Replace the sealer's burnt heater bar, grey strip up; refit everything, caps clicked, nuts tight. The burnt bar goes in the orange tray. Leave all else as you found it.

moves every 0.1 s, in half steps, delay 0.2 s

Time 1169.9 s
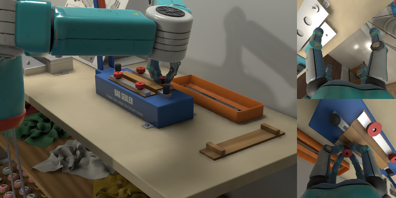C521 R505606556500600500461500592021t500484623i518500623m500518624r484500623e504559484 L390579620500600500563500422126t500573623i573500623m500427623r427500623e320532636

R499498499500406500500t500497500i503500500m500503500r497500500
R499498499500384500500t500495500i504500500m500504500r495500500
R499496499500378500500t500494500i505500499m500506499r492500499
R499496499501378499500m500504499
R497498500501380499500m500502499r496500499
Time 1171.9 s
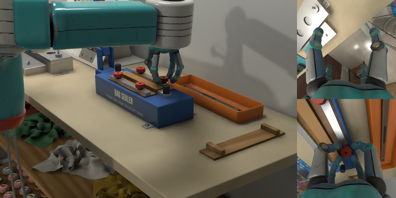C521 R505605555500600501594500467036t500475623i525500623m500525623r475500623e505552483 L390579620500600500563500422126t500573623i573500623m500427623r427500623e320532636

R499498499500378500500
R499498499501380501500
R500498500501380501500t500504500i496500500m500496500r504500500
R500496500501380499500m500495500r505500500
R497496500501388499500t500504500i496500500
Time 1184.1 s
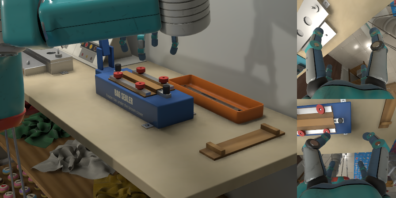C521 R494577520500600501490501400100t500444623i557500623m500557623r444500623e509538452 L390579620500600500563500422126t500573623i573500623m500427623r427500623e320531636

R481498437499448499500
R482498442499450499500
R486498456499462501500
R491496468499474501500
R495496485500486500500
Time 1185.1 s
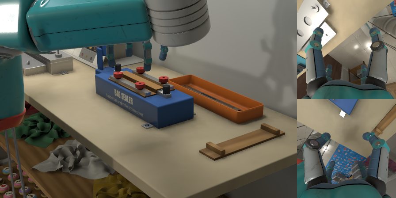C521 R490577504500600501536501407100t500444623i557500623m500557623r444500623e507538435 L390579620500600500563500422126t500573623i573500623m500427623r427500623e320531636

hold
hold
hold
hold
hold
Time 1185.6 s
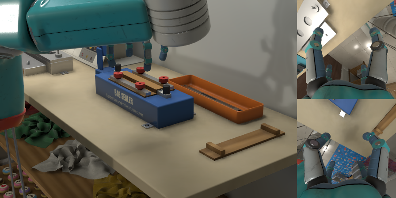C521 R490577504500600501536500407100t500444623i557500623m500557623r444500623e507538435 L390579620500600500563500422126t500573623i573500623m500427623r427500623e320531636

done
